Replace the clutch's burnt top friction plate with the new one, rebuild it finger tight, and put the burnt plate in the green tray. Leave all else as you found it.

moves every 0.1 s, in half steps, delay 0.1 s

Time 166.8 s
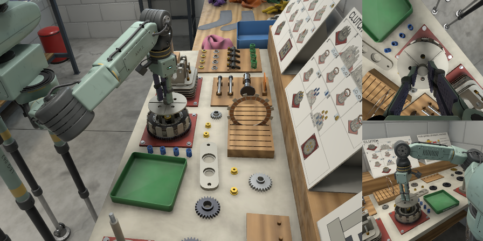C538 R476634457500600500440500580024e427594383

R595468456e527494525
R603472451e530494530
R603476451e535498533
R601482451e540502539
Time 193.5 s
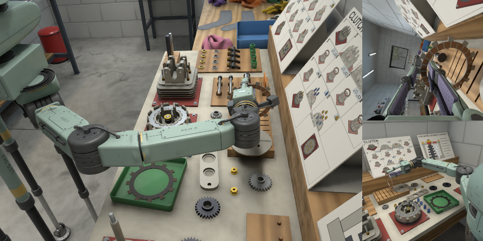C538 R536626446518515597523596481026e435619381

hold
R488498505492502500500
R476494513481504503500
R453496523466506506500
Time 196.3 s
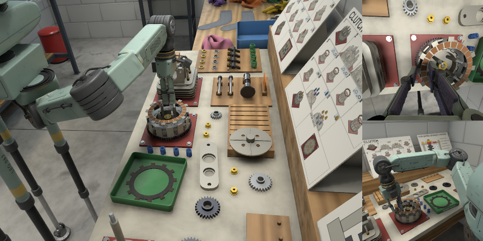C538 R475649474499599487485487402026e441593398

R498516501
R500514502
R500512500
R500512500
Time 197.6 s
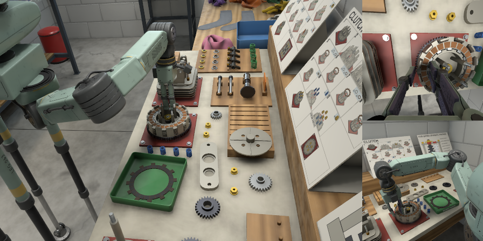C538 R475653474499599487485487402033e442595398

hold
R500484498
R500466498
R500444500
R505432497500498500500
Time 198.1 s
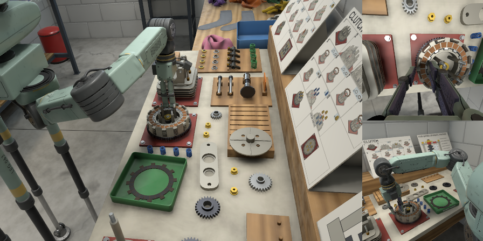C538 R475649474499599488485488402033e441593398

R530444479500490500500
R556468458502480500500
R576490443504474501500
R584504436504470499500
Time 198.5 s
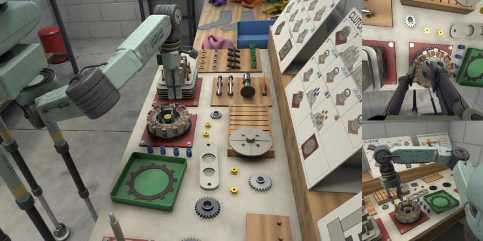C538 R486638466500599489498489401033e440593396

R586512435504468499500
R591514434506468500500
R588514435504468501500
R591514434504468501500
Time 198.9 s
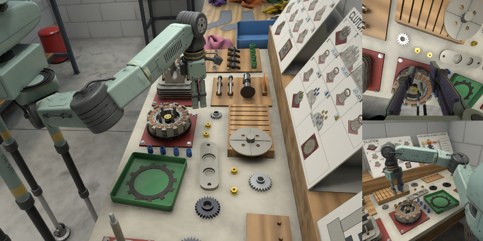C538 R502640454501600493518493402033e441599394

R591512434504468499500
R588512435504468499500
R591514434504466501500
R588514437504468501500
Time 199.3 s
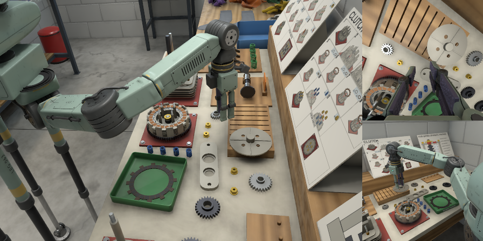C538 R521643440501600498541497409033e445604395

R580516442502472500500
R570520449502476499500
R543528469500484498500
R517530488
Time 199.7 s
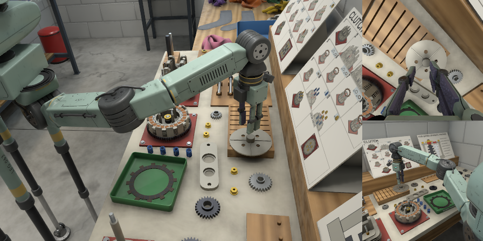C538 R537647428500600501558501419033e452608404

R504520499
hold
hold
R500500502
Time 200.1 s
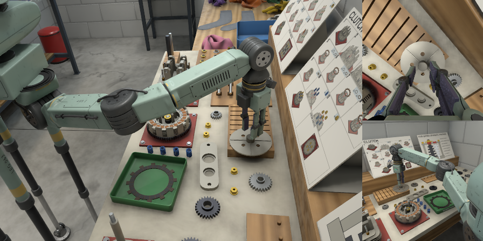C538 R538650428500600500559500419033e453610404

R500502502
R502512500
R502524499
R500530500
R500526502
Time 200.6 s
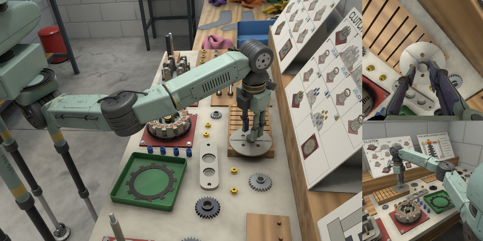C538 R538653428500600500559500419033e453611404

R500516500
hold
hold
R500498500500500500467
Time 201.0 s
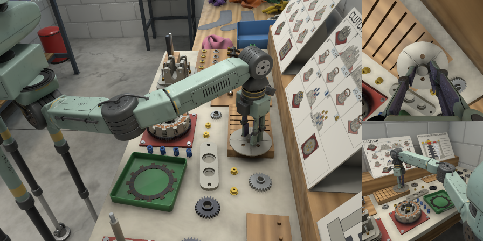C538 R538657428500600500559500419033e453613403

hold
hold
hold
hold
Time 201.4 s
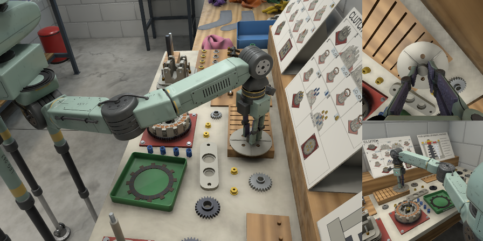C538 R538656428500600500559500419025e453613403

hold
hold
hold
hold
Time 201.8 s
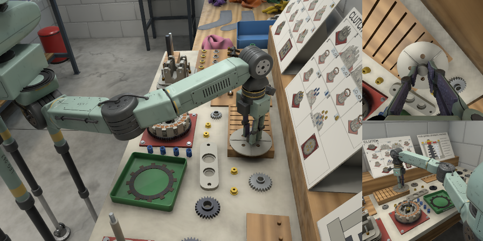C538 R538656428500600500559500419024e453613403

hold
R500484502
R493466504
R469452515
R442452527
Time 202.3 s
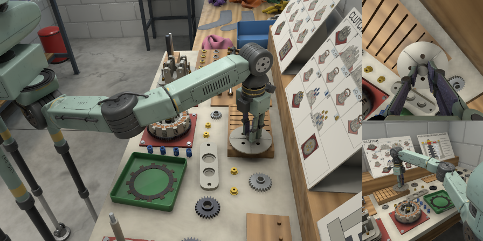C538 R537652428500600500559500419024e451610402

R423462535e464488454
R414468540e458478454
R411474542e454462462
R409472541
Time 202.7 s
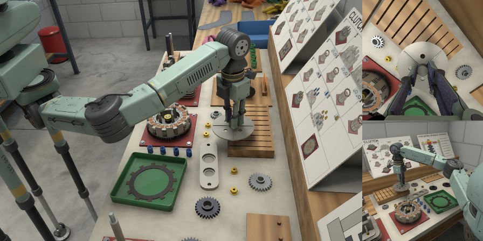C538 R523645435501600500559499419024e445607394

R409474543
R409474543
R409476543
R411476542
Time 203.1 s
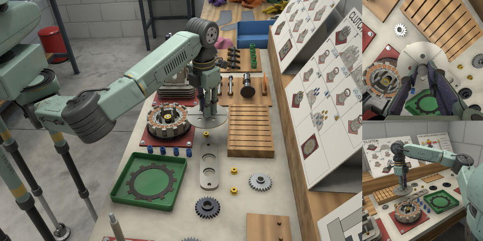C538 R503639444501600500559499419024e436600387

R409478543501498502500
R409480541
R411484542
R422492538e493500494
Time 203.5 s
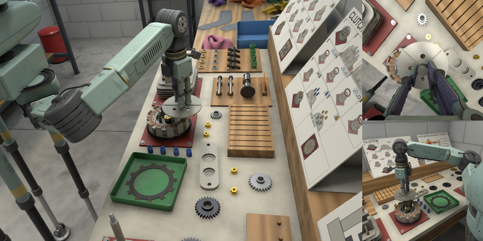C538 R484635453501600500560499420024e429596384

R451510525e502516492
R479526511
R495522503
hold
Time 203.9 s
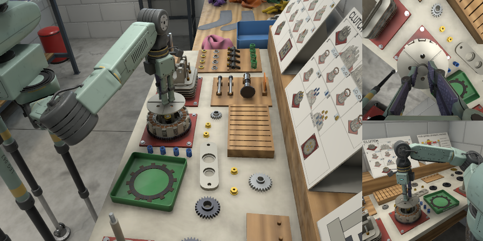C538 R473636458501600500560500420024e428597383

hold
hold
R500510500
R501520502
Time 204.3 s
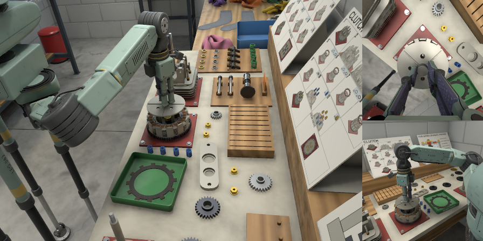C538 R472638459500600500560500420024e428598382

R501520502
R500518500
R500516500
R500518500
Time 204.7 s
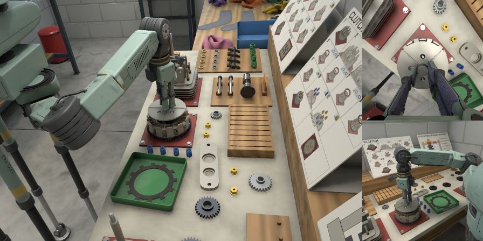C538 R473642459500600500560500420024e429600382

R500524500
R500528500
R500524500
R500516500
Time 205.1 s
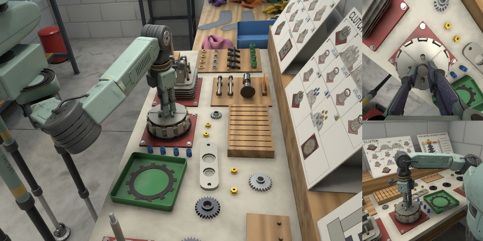C538 R473648459500600500560500420024e429602381

R498508500
hold
hold
R500500500500500500510
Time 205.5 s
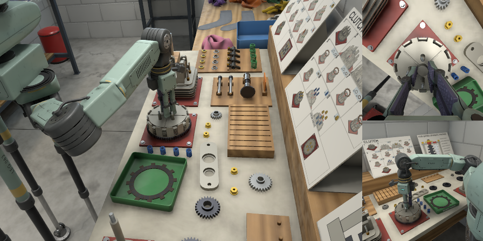C538 R473649459500600500560500420024e429603380

R500500500500500500504
hold
hold
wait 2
R500488502
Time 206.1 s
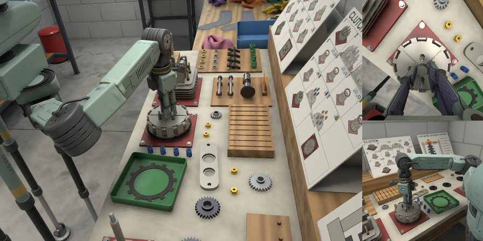C538 R473649458500600501560500420028e429603380

R498470501
R496448499498498500500
R494442490500492500500
R482464463500470500500
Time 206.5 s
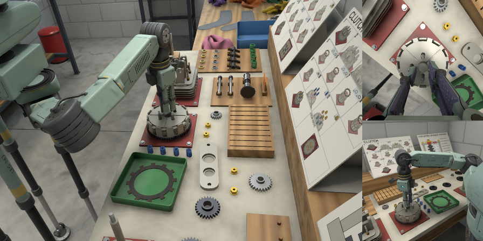C538 R472643458500600500560500420028e428600381

R465494434500446500500e449524454
R456518419500434500500e421520443
R455530417500432500497e408514446
R454540419500434502500e404514454
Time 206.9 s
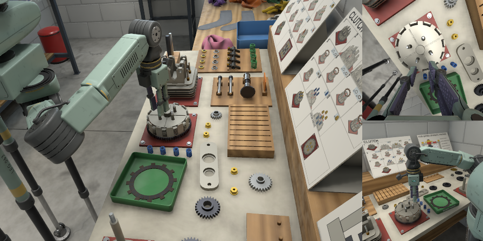C538 R465641444501600501587500450028e412603370

R460546428500440502500e410512463
R475558452498460501500e433510473
R487564478498480500500e468516486
R495554495
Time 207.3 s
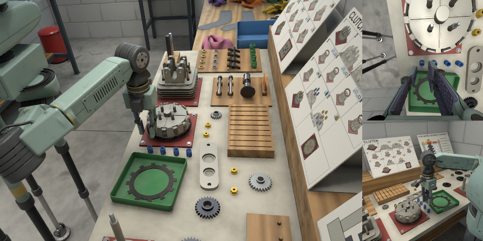C538 R458650432500600501598500483025e399606365

R500538500
R500518500500500500500
hold
hold
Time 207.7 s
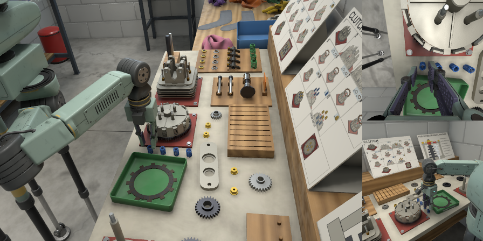C538 R458659431500600500599500486025e399609364

hold
R502508500
R501518502
R501522502
R500520500
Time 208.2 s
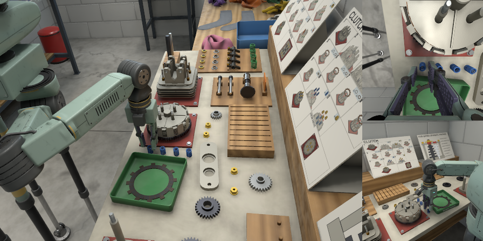C538 R458661431500600500599500486025e399610363

R500512500
hold
hold
R500500500500500500475
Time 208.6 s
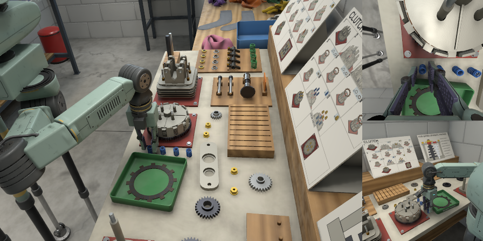C538 R458663431500600500599500486025e399611363

hold
hold
hold
hold
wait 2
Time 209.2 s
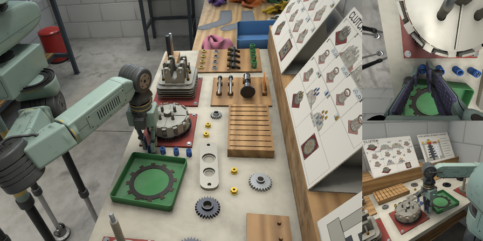C538 R458663431500600500599500486016e399611363

hold
hold
hold
hold
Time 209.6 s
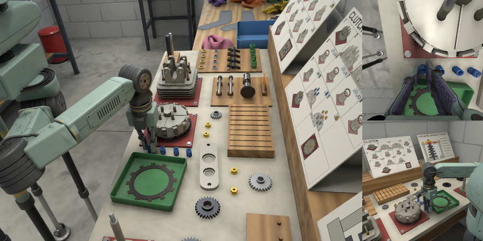C538 R458663431500600500599500486016e399611363

hold
R500482500
R500462500
R500442500
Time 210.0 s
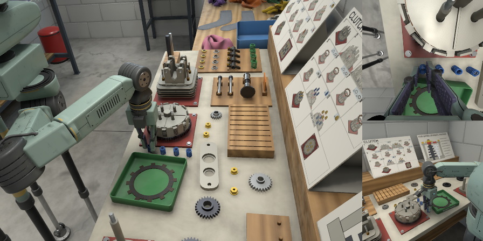C538 R458659431500600500599500486015e399609364

R501430502
R505420512
R510422527
R521430557
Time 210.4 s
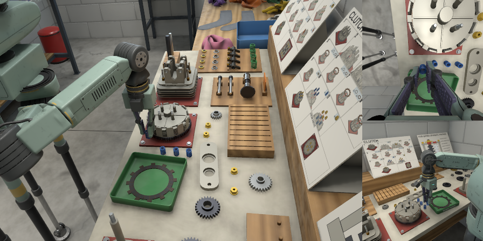C538 R459643434500600500599500486015e401601367

R532444580
R536454589
R530466580
R518494552
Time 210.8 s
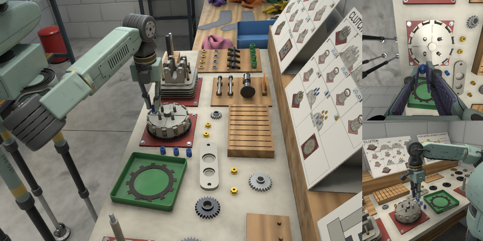C538 R465633451500600500599500486015e416591378

R507520520
R502522500
hold
hold
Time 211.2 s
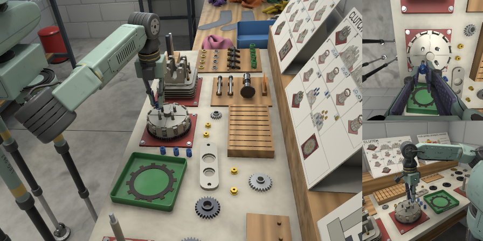C538 R466636454500600500599500486015e418591379

R500500500
R500502500
R500510500
R500518500e510520494
R502524499e516534492
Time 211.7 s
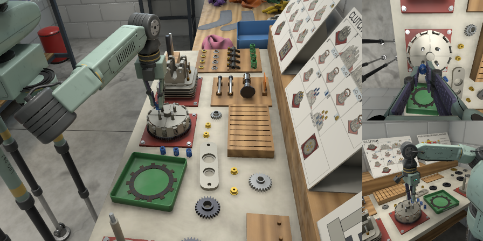C538 R466637454500600500599500486015e418591379

R502526500e515534491
R500530500e510524494
R498530500
R500526500
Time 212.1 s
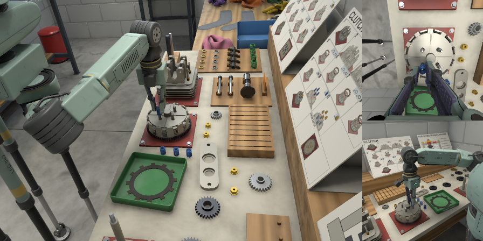C538 R467643454500600500599500486015e421598377

R500520500
R500510500
hold
hold
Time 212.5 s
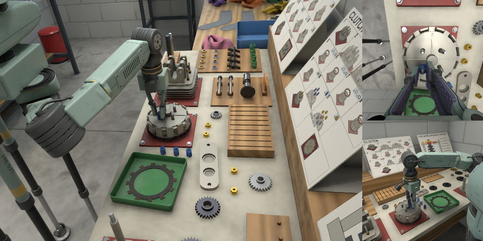C538 R466647454500600500599500486015e421600377

R500500500500500500510
R500500500500500500509
hold
hold
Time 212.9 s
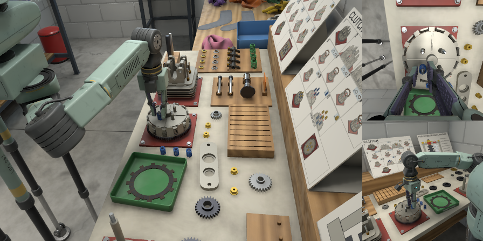C538 R466647454500600500599500486025e421600377

R500492500
R500480500
R502466492
R501456478
